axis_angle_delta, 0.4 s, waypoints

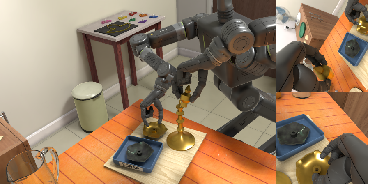R 441 158 57, 2 50 -87, 100 -4 0, 22, tips 15 21 124, 15 73 125, 6 44 74, -10 40 66, -21 39 59. L 382 378 309, 38 28 -88, -59 81 0, 27, tips 15 -27 124, 23 -68 125, 7 -68 125, -10 -43 56, -22 -42 51. Base. Camera 635 1002 758, -14 -83 -53, -97 23 -10

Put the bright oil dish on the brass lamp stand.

right position: 0.0 0.4 -2.1; rotation: 0.58 -0.74 0.35 0.7; gripper: 1.3; thumb: 0.0 0.4 0.0; index: 0.0 -0.5 0.0; middle: 0.0 0.0 0.1; ring: 0.0 0.0 0.1; little: 0.0 -0.1 0.0
left position: 0.0 0.0 0.0; rotation: -0.09 0.65 -0.75 0.3; gripper: 1.2; thumb: 0.1 -1.3 -0.3; index: 0.0 0.8 -0.2; middle: 0.0 0.6 -0.2; ring: 0.0 0.1 0.0; little: 0.1 0.1 0.0
base: 0.0 0.1 0.0
